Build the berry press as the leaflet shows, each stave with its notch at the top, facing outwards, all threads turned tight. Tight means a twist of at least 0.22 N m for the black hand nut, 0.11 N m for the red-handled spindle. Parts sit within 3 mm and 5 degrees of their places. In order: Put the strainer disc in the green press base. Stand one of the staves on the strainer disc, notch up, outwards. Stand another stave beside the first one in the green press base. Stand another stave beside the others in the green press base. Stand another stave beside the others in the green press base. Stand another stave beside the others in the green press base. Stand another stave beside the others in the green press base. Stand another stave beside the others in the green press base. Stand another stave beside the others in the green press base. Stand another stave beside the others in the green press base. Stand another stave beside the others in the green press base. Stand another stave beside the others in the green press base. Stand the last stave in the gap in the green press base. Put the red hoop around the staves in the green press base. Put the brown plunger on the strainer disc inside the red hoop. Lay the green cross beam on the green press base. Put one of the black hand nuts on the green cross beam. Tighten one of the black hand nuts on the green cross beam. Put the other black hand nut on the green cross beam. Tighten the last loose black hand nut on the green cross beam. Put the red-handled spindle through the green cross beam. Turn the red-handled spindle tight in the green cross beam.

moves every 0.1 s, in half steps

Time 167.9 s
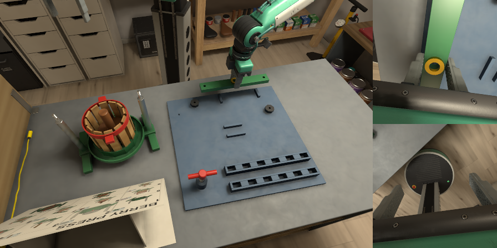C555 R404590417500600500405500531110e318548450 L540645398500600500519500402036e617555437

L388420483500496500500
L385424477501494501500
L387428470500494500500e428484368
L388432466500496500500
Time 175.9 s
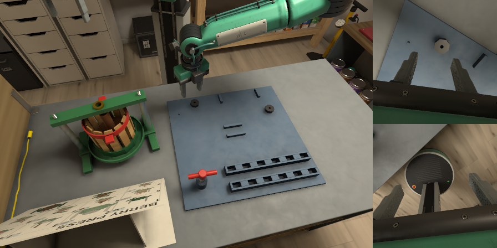C555 R404590416500600500405500531110e318548450 L501647386500600500586500551056e589562394

L519544515e506512506
L507520507
hold
hold
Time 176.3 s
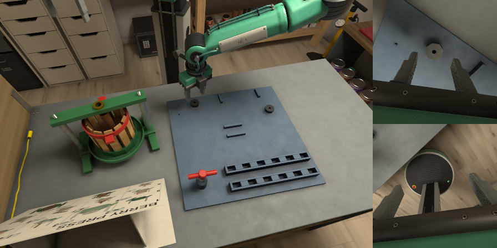C555 R404590416500600500405500531110e318548450 L504654388500600500584500554056e590563395

hold
hold
hold
L497498503
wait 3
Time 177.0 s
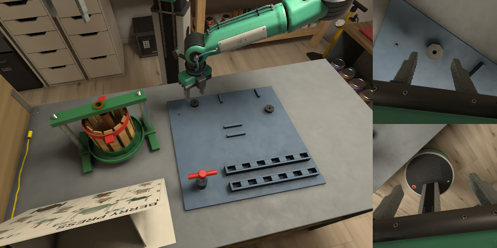C555 R404590416500600500405500531110e318548450 L503654388500600500584500554056e590563394

L500524503
L499548501
L499554501
L501540501
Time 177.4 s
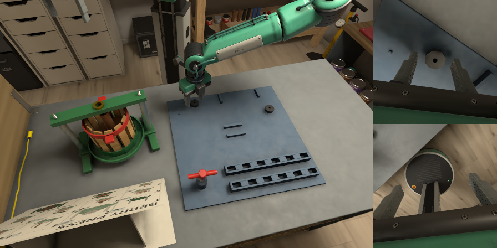C555 R404590416500600500405500531110e318548450 L503663388500600500584500554056e587567393

L500522503
L500506503
hold
L500498503500500500468
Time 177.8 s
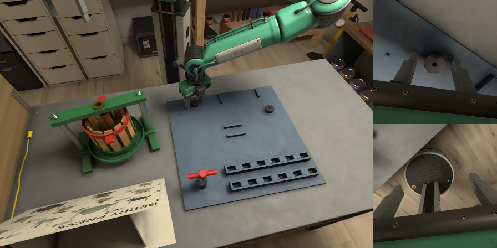C555 R404590417500600500405500531110e318548450 L503665388500600500584500554056e587569393

hold
hold
hold
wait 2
L499476501
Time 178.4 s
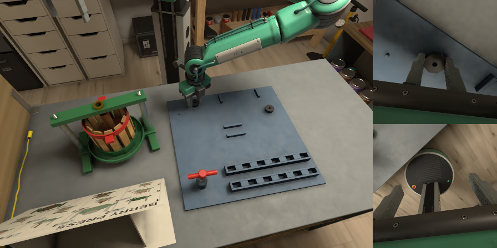C555 R404590416500600500405500531110e318548450 L503665388500600500584500554032e587569393

L497452500e507478501
L490426493e506464497
L479408487500498500500e499464493
L462394473500490500500e487460482
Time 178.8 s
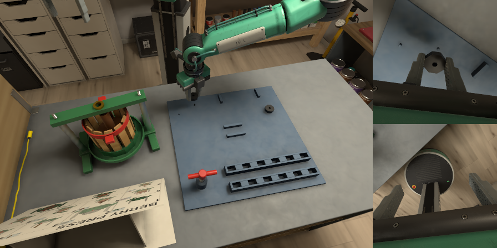C555 R404590417500600500405500531110e318548450 L501651386500600500584500555032e588563393

L449390464500480500500e469458469
L439392457500474500500
L433398454500474500500
L430402451500474500500
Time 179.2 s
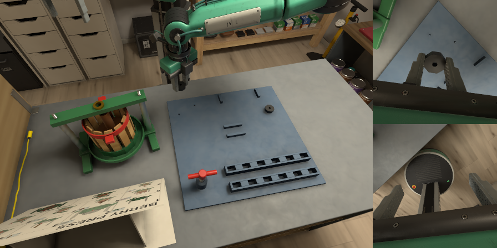C555 R404590416500600500405500531110e318548450 L489627377500600500573500568032e580554386

L427406448499472499500
L423410447499472499500e425456457
L422414446500474500500
L429424450500480500500
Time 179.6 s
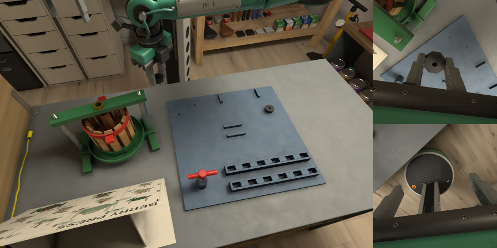C555 R404590416500600500405500531110e319548450 L472608365500600501558499582032e565545377

L437438455499486501500
L452460466499492501500
L469480478
L487492490
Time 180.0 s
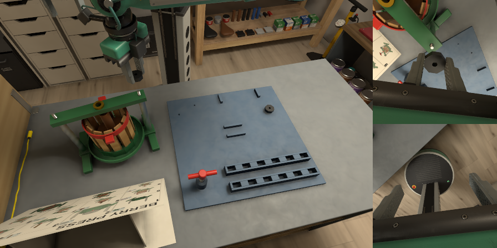C555 R404590416500600500405500531110e318548450 L461599357500600501552500586032e554541373

hold
L501498501
hold
hold
L500500503
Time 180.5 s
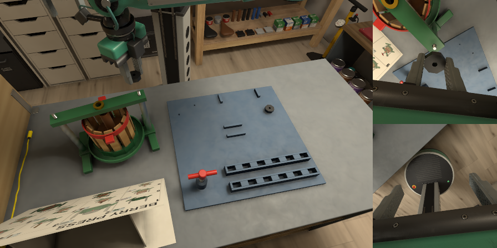C555 R404590417500600500405500531110e318548450 L461598357500600500552500585032e554541373

hold
L501500504
hold
hold
hold
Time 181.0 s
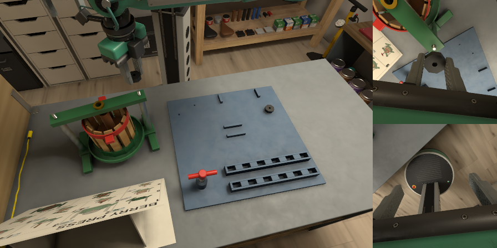C555 R404590417500600500405500531110e318548450 L461599357500600500552500585032e554541373

L500518503
L500536503
L500542503e493516496
L500538503
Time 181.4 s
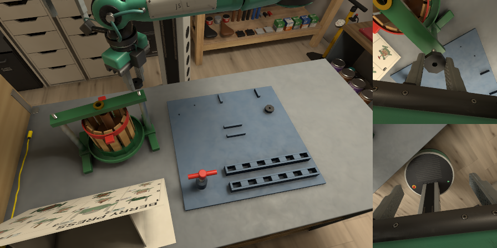C555 R404590416500600500405500531110e318548450 L461606357500600500552500585032e553544372

L500530503
L501524504
L501518501
L501516501
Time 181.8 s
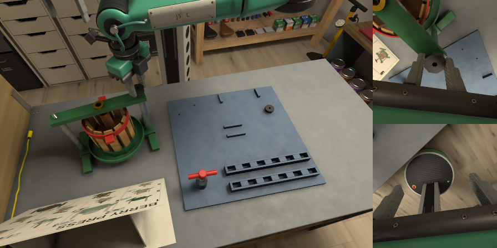C555 R404590417500600500405500531110e318548450 L461611357500600500552500585032e553547372

hold
hold
hold
L503504503500544500500
L503504503500590500500e496502499
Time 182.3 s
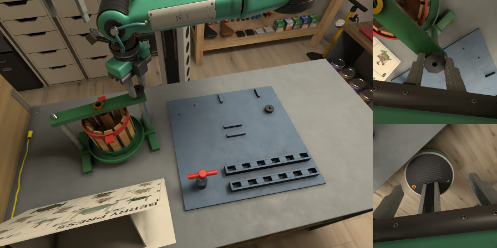C555 R404590417500600500405500531110e318548450 L461612357499600500562500578032e553548372

L503504503500608500500
L501504501500610500500
L501504501500612500500e496502499
L500504503500610503500
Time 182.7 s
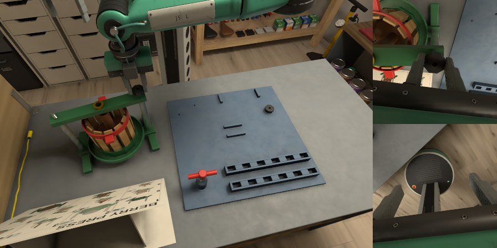C555 R404590417500600500405500531110e318548450 L461612357500600500600500509032e553547372

L500504503501610501500
L500504503501612501500e499508499
L499504501500612503500
L499504501501612501500
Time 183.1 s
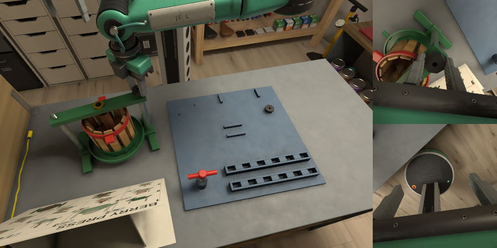C555 R404590417500600500405500531110e318548450 L461612357501600499575499434032e553548372

L499504501501610501500e496504499
L497504503503610503500
L497504503503610503500
L499504504503610503500e500506500
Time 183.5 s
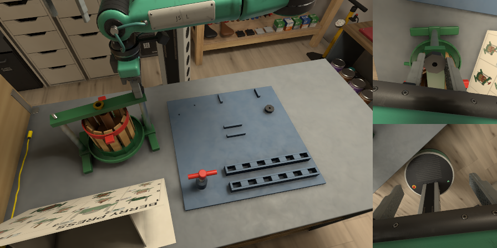C555 R404590417500600500405500531110e318548450 L461612357501600499504499400032e553549372

L499504504504612501500
L499504504503610500500
L497504506503610500500e499504499
L497504506503610500500
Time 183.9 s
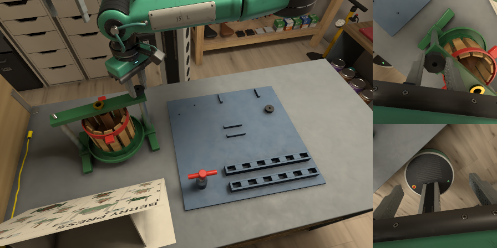C555 R404590416500600500405500531110e318548450 L461612357500600499430499429032e553549372

L497504506503610500500
L499504507503612500500e496504499
L499504507503612500500
L500504506503610500500
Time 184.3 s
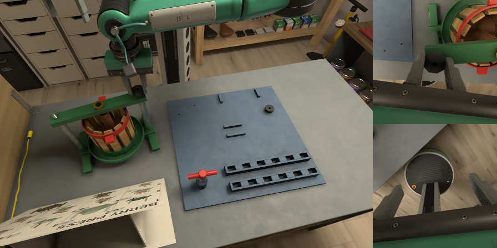C555 R404590416500600500405500531110e318548450 L461612356500600499400500502032e553549372

L500504506503610500500e496504499
L500504506501610499500
L500504506501612499500
L500504506501604499500e491504497
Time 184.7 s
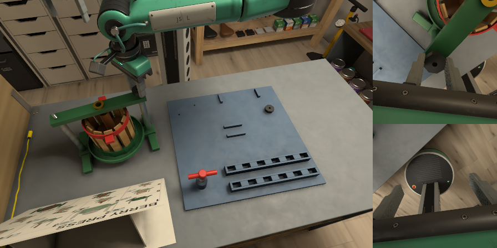C555 R404590417500600500405500531110e318548450 L461612357499600499433500574032e554550372

L500504506501566499500
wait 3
L500498503500500500500
hold
hold
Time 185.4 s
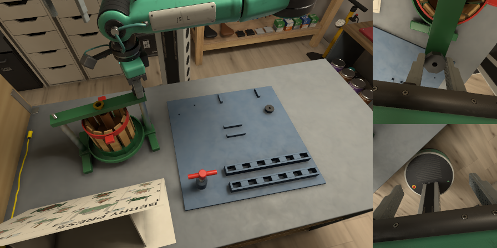C555 R404590416500600500405500531110e318548450 L461612357499600499456500590032e553550372

hold
L500498503500500500514
hold
hold
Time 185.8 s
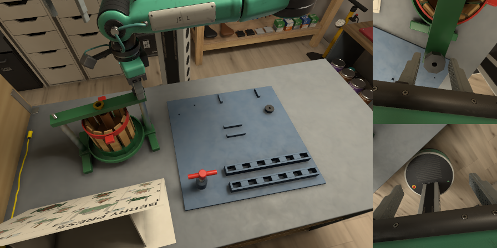C555 R404590417500600500405500531110e318548450 L460612357499600499456500590046e553549372

hold
L501500501501484499500
L503502503501440499500
L501502504501402499500e496502499
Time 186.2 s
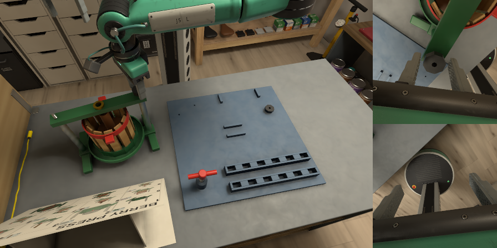C555 R404590416500600500405500531110e318548450 L461612357500600500432500573046e553550372

L501502504499388499500
L501500504499386499500
L501498504500386500500e500498500
L501498501500384500500
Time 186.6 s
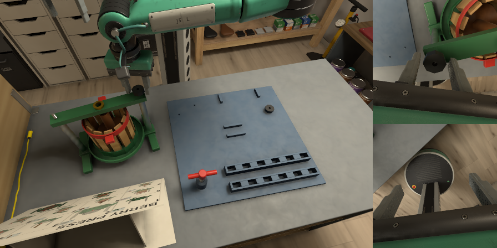C555 R404590417500600500405500531110e318548450 L461613357500600500400500498046e553550372

L501498501499384499500
L500498503500384497500e491500497
L500498503501386499500
L501498501500386500500e500498500
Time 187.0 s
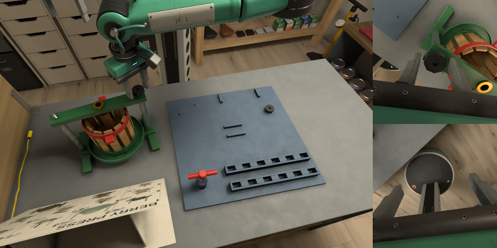C555 R404590416500600500405500531110e318548450 L461613357500600500437500423046e553550372

L501498501499384499500
L500498503499386499500
L500498503500386500500e496500499
L501498501500386500500
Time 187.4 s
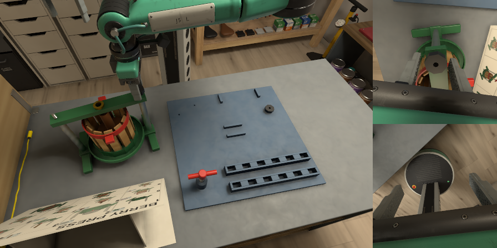C555 R404590416500600500405500531110e318548450 L461612357500600500517500401046e553549372

L501498501499386499500e496498499
L500500503499386499500
L500498503500386500500e493498499
L500498503500386500500
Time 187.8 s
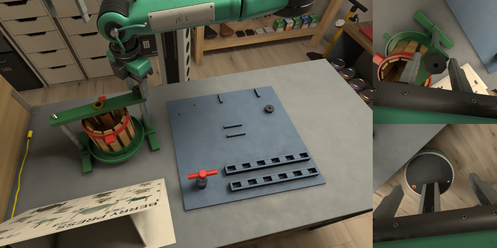C555 R404590417500600500405500531110e318548450 L461613357500600500585500448046e553549372

L501498501500386500500
L501498501500386500500e496500499
L501498501500386500500
L500498503499388499500e496496499
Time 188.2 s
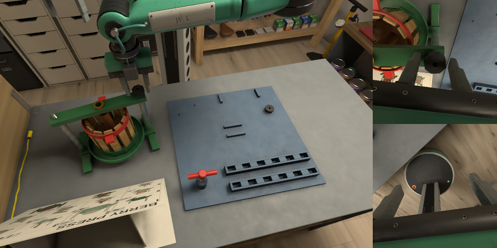C555 R404590416500600500405500531110e318547450 L461613357500600500595500530046e553549372

L500500503499386499500
L500498503500386500500e493498499
L501498501500384500500
L501498501500402500480
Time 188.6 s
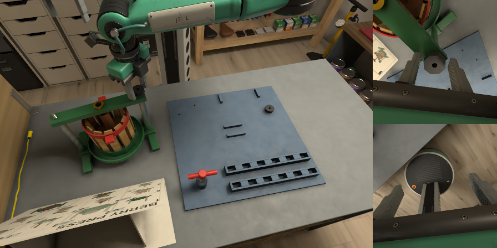C555 R404590417500600500405500531110e318548450 L461613357500600500541500591046e553548372

L501498501500446500500
hold
hold
L501498504500518500500
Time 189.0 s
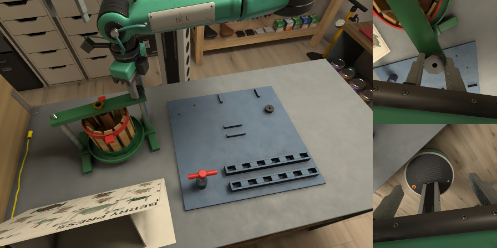C555 R404590417500600500405500531110e318548450 L461613357500600500529500596032e553549372

L501498504500562500491e496496499
L501498504500598500500
L501498504500612500500
L501498501500616500500e496504499
